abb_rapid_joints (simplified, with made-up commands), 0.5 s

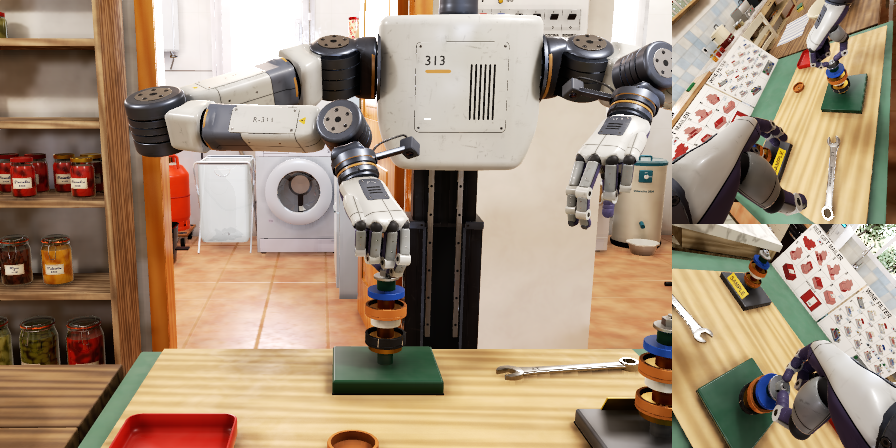R joints 64 57 -81 133 42 -66 53, 441 -136 160, 0 -1 -100, 89 46 -1, 4, tips 16 32 107, 18 59 108, 6 43 68, -10 40 60, -21 40 55. L joints 59 65 -58 140 66 -69 31, 403 156 245, 0 0 -100, -76 65 0, 77, tips 15 -1 124, 24 -92 125, 6 -93 125, -10 -40 66, -22 -39 60. Torso joints 729. Base. Camera 1378 -158 423, -98 -5 -20, -5 100 0
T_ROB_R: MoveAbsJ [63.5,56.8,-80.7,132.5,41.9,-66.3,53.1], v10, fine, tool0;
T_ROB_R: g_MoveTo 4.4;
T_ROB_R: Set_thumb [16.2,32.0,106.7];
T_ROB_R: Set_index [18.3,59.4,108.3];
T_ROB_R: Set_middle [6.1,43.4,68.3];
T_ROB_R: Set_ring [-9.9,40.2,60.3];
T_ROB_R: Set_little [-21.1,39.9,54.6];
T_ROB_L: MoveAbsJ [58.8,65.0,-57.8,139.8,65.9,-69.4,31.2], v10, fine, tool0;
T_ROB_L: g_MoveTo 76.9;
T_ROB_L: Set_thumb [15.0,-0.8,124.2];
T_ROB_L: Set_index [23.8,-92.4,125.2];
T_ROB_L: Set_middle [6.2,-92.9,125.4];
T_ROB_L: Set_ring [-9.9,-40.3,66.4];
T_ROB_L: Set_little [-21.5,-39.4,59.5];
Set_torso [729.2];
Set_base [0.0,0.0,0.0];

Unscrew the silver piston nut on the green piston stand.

T_ROB_R: MoveAbsJ [72.8,58.2,-87.0,117.8,89.4,-49.0,-21.9], v150, fine, tool0;
T_ROB_R: g_MoveTo 0.0;
T_ROB_R: Set_thumb [20.2,53.8,92.7];
T_ROB_R: Set_index [23.1,37.0,92.5];
T_ROB_R: Set_middle [6.1,44.5,63.5];
T_ROB_R: Set_ring [-9.8,41.8,56.0];
T_ROB_R: Set_little [-21.5,41.1,50.8];
T_ROB_L: MoveAbsJ [58.9,64.9,-57.8,139.6,66.0,-69.5,31.1], v10, fine, tool0;
T_ROB_L: g_MoveTo 77.0;
T_ROB_L: Set_thumb [15.2,-1.0,124.0];
T_ROB_L: Set_index [23.8,-92.5,125.1];
T_ROB_L: Set_middle [6.1,-92.5,125.4];
T_ROB_L: Set_ring [-9.9,-40.4,66.5];
T_ROB_L: Set_little [-21.4,-39.5,59.5];
